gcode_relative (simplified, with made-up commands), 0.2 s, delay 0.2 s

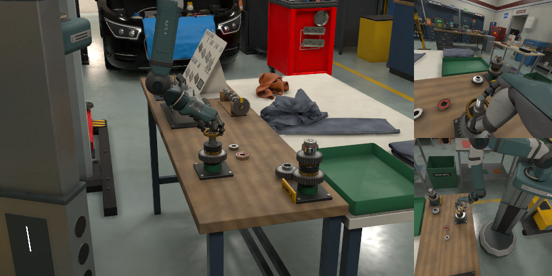R 241 -432 144, 50 -14 -86, -27 -96 0, 34, tips 15 12 125, 14 76 125, 6 45 63. Base. Camera -1202 -833 698, 90 26 -36, 27 -96 -2

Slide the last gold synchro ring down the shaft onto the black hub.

G91 G1 X0.2 Y0.9 Z-9.5 A0.0 B0.0 C0.0 S18.6
